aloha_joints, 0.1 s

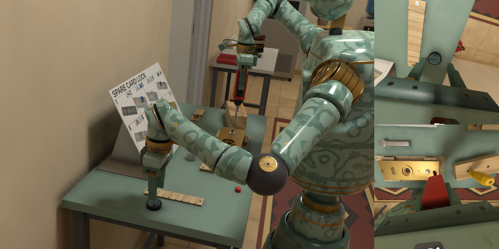R joints 134 41 -114 132 136 -88 95, 345 -152 224, 1 0 -100, 24 -97 1, 42. L joints 42 52 -27 96 108 -132 -109, 475 395 60, 1 0 -100, -1 100 0, 55. Torso joints 323. Base. Camera 208 1251 613, 21 -90 -37, -96 -26 8
[0.727, 0.908, -0.476, 1.681, 1.882, -2.296, -1.907, 0.50, 2.338, 0.712, -1.989, 2.307, 2.381, -1.531, 1.650, 0.38, 0.323, 0.000, 0.000, 0.000]

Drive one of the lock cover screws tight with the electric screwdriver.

[0.726, 0.908, -0.476, 1.681, 1.882, -2.295, -1.907, 0.50, 2.327, 0.711, -1.993, 2.312, 2.363, -1.522, 1.655, 0.29, 0.323, 0.000, 0.000, 0.000]
